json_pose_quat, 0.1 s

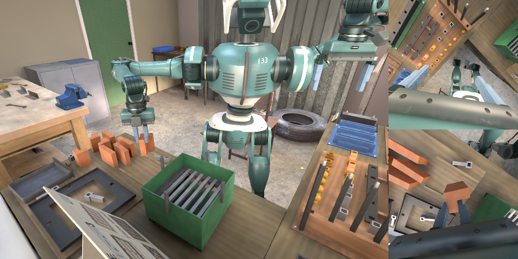R 340 -376 174, 0 0 -100, -22 98 0, 21. L 339 241 395, 0 0 -100, 0 -100 0, 110. Base. Camera 972 -78 574, -87 -14 -48, -14 99 -2
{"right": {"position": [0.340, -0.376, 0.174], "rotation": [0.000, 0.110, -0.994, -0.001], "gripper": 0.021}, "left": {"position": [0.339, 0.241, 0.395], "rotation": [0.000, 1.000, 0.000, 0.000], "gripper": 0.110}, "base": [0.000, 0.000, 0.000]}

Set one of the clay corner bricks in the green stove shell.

{"right": {"position": [0.353, -0.352, 0.221], "rotation": [0.000, 0.058, -0.998, -0.001], "gripper": 0.000}, "left": {"position": [0.340, 0.241, 0.395]}}
